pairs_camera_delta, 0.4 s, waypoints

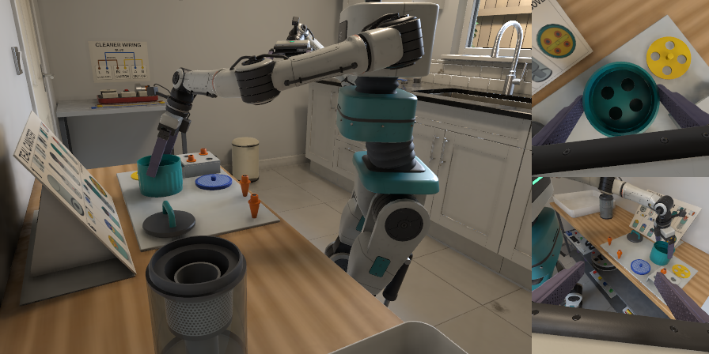R 62 -379 1312, -27 74 -62, -95 -8 32, 128. L -314 -37 1089, -39 86 32, 1 -34 94, 128. Camera 429, 1 -94 -34

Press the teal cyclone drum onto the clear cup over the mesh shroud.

R: position x=+0 y=+0 z=+0 rotation rx=+0.0 ry=+0.1 rz=+0.0 | L: position x=+0 y=+0 z=+0 grip=-14
